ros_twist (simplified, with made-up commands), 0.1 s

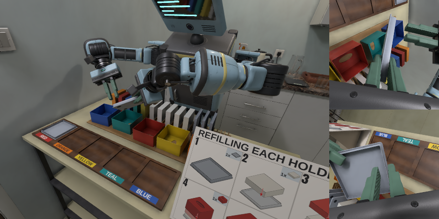R 530 -185 1071, 35 62 -70, 57 -74 -36, 16. L 521 -79 1084, -20 -70 -68, -35 -60 72, 12. Base. Camera 948 252 1339, -78 -38 -49, -47 88 5

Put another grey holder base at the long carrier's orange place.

right_twist: {linear: {x: 0.000, y: 0.000, z: 0.000}, angular: {x: 0.00, y: 0.00, z: 0.00}}
right_gripper: {position: 0.016}
left_twist: {linear: {x: 0.007, y: -0.005, z: -0.003}, angular: {x: 0.00, y: 0.00, z: 0.00}}
left_gripper: {position: 0.009}
cmd_vel: {linear: {x: 0.000, y: 0.000}, angular: {z: 0.00}}
